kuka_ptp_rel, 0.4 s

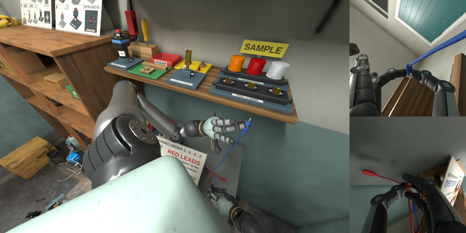R joints 8 10 -42 91 -49 -29 -76, 376 166 69, 7 79 -61, -99 13 5, 7, tips 0 -10 144, 23 -2 144, 0 15 147, -23 -2 144. L joints 39 80 -88 128 62 47 12, 393 190 545, 23 -72 66, 96 6 -28, 6, tips 0 14 130, 23 -89 140, 0 -9 131, -23 -78 145. Torso joints 939. Base. Head 61 43. Camera 94 75 811, 35 64 -68, 88 -48 0

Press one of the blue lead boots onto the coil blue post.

R: PTP_REL {A1 0.63, A2 -0.60, A3 -0.70, A4 -3.34, A5 0.55, A6 -1.50, A7 -0.06}
R: GRIP(0.0)
R: SET_index({index_x 0.0, index_y -1.3, index_z 0.2})
L: PTP_REL {A1 0.18, A2 -0.07, A3 0.12, A4 0.75, A5 -0.09, A6 -0.54, A7 -0.45}
L: GRIP(0.0)
